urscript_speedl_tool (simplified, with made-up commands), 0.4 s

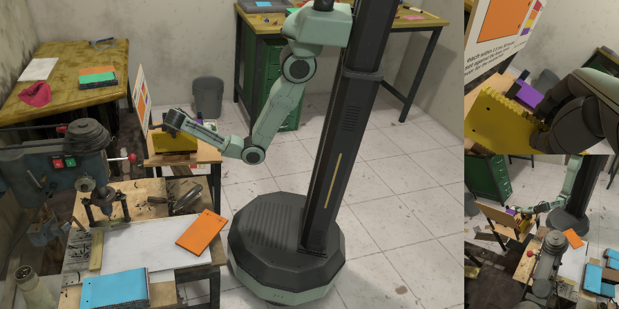R -242 912 1314, -3 96 26, -11 -26 96, 8, tips 19 43 148, 31 70 150, 7 70 149, -13 51 68. Base. Camera 1561, 2 62 79, 100 -3 0

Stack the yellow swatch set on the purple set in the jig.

speedl(in_tool([-0.014, 0.214, -0.013, 0.38, 0.00, -0.01]), a=5)
rq_move(255)
set_thumb([0.000, -0.003, 0.002])
set_index([0.001, 0.002, 0.000])
set_middle([0.002, 0.000, 0.002])
set_ring([0.000, 0.000, 0.000])
set_base([0.000, 0.000, 0.002])
